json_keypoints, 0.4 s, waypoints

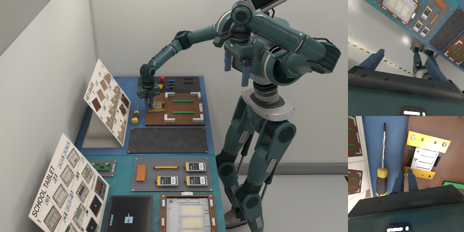R 465 -310 35, 0 -1 -100, -100 -7 0, 12. L 360 379 521, 0 0 -100, 0 -100 0, 110. Base. Camera 960 1428 1109, -29 -80 -53, -94 34 0
{"right": {"points": [464.8, -309.8, 155.3, 480.4, -309.3, 35.3, 448.7, -311.5, 35.3]}, "left": {"points": [359.5, 378.7, 640.9, 359.6, 313.7, 520.9, 359.5, 443.7, 520.9]}, "base": [0.0, 0.0, 0.000]}

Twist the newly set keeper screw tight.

{"right": {"points": [465.1, -309.9, 157.3, 473.6, -297.4, 37.2, 455.5, -323.4, 37.4]}, "left": {"points": [358.6, 378.6, 640.3, 358.6, 313.6, 520.3, 358.6, 443.6, 520.3]}, "base": [-0.5, 0.4, -0.001]}
